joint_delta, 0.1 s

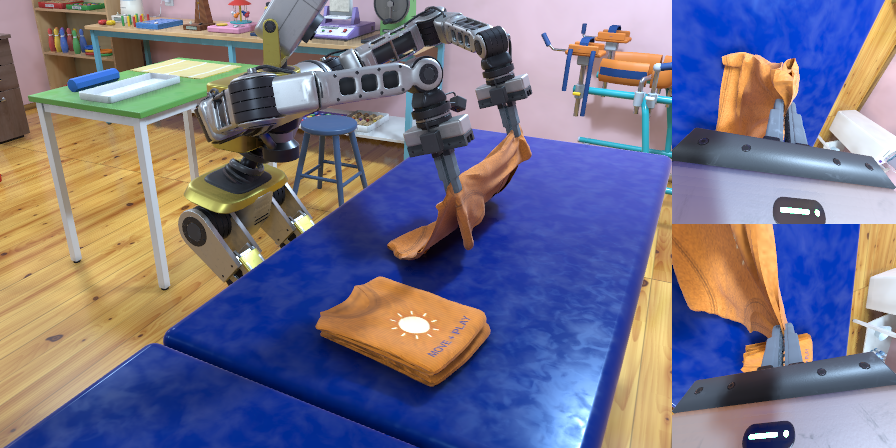R joints 115 36 -103 87 -85 80 -43, 554 -174 191, 34 2 -94, 94 5 34, 4. L joints 122 38 -114 89 100 -75 -43, 550 207 191, 34 2 -94, 94 0 34, 4. Torso joints 230. Base. Camera 924 -1173 615, -48 77 -43, 85 52 -1

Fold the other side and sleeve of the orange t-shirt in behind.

R506485508465492492481501 L506493509477489501493502 B500500500
